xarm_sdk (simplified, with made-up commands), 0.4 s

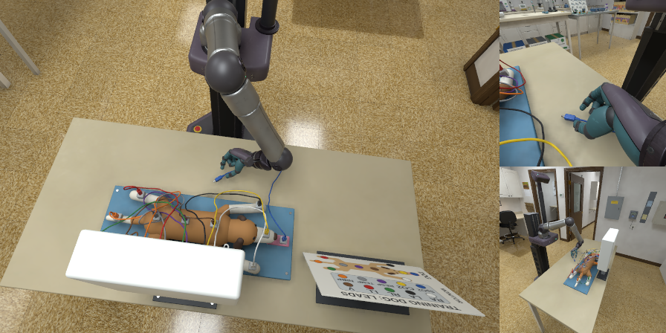R 442 73 40, 38 -49 -79, -79 -62 0, 12, tips 15 28 125, 15 66 125, 7 44 74, -10 40 66, -21 39 60. Base. Camera 920 159 1079, -44 0 -90, -12 99 5
arm.set_servo_cartesian([442.0, 72.5, 40.3, 179.7, -37.9, -51.8])
arm.set_gripper_position(107)
arm.move_thumb(15.1, 27.9, 124.5)
arm.move_index(15.3, 66.2, 125.3)
arm.move_middle(6.6, 43.8, 74.1)
arm.move_ring(-10.1, 40.2, 65.9)
arm.move_little(-21.1, 39.2, 59.6)
base.move(0.0, 0.0, 0.0)

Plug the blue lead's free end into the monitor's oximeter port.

arm.set_servo_cartesian([448.2, 62.9, 25.1, 179.6, -37.9, -47.7])
arm.set_gripper_position(106)
arm.move_thumb(15.1, 27.6, 124.5)
arm.move_index(15.1, 66.3, 125.1)
arm.move_middle(6.2, 43.3, 74.1)
arm.move_ring(-10.2, 40.1, 65.9)
arm.move_little(-20.7, 39.3, 59.6)
base.move(0.1, 0.1, 0.0)
